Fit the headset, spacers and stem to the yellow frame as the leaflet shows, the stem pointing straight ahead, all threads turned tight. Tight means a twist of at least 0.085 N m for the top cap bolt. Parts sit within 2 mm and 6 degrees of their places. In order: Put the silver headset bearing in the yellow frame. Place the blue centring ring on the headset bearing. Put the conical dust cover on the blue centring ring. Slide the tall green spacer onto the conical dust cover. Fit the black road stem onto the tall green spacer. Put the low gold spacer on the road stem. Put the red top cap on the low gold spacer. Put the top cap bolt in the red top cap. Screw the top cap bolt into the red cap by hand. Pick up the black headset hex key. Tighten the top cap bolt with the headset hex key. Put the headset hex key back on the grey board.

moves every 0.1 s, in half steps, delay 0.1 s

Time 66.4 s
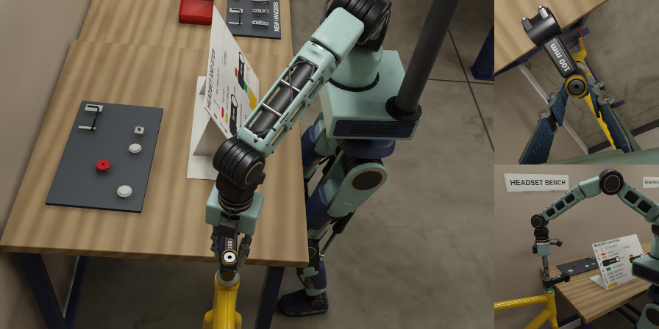C549 R510749404500600499597500475034e559642467

hold
hold
hold
R500478500
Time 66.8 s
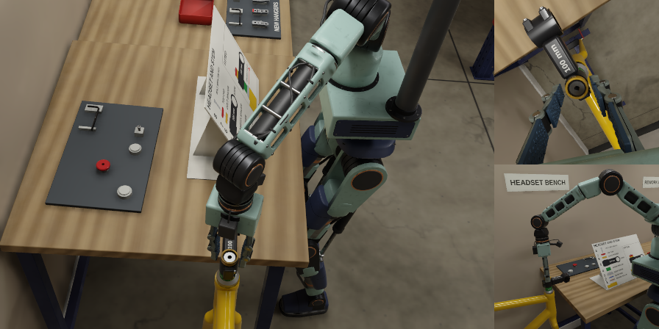C549 R509750404500600500597500475047e559642466

R495456505500500500505
R474452526
R451464551
R434482565
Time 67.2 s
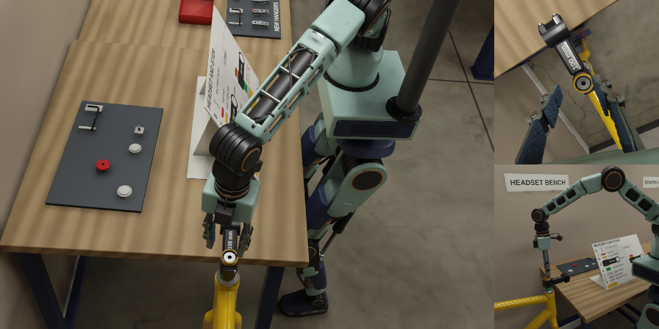C549 R506742407499600500597501475052e559639469

R428500571
R430512572
R428516571
R428520571
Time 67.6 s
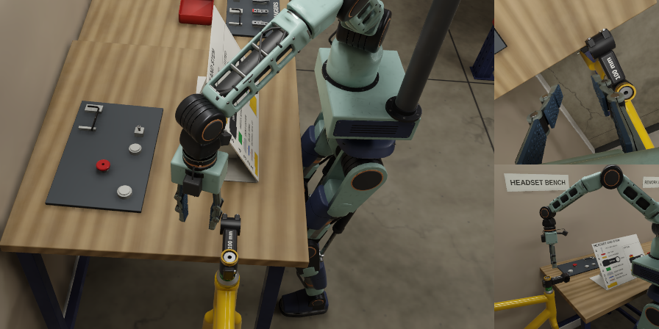C549 R490742423500600500597500475052e552636475

R431524570
R431528570
R431530570
R433532568
